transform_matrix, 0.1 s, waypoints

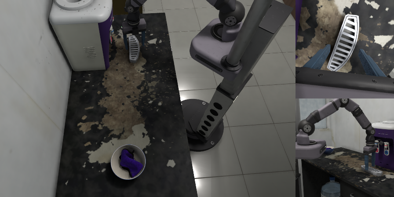R 481 193 49, 1 0 -100, -53 -85 -1, 90. Camera -180 844 989, 33 -39 -86, -76 -65 0
matrix: 0.850 -0.527 0.014 0.481 -0.527 -0.850 0.003 0.193 0.011 -0.010 -1.000 0.049; gripper: 0.090

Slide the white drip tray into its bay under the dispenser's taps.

matrix: 0.897 -0.443 0.009 0.478 -0.443 -0.897 0.004 0.190 0.006 -0.007 -1.000 0.055
